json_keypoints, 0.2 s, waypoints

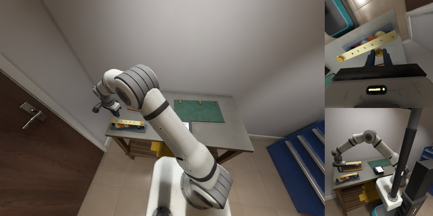R 388 531 142, 0 0 -100, 31 95 0, 22. Base. Head 8 51. Camera -1 160 746, 63 8 -77, 13 -99 0
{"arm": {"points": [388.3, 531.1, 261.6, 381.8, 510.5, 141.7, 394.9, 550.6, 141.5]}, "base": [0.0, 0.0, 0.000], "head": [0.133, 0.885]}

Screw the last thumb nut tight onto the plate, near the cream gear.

{"arm": {"points": [377.2, 576.2, 254.4, 375.2, 565.6, 134.4, 379.5, 585.5, 134.3]}, "base": [0.0, 0.1, 0.000], "head": [0.131, 0.885]}
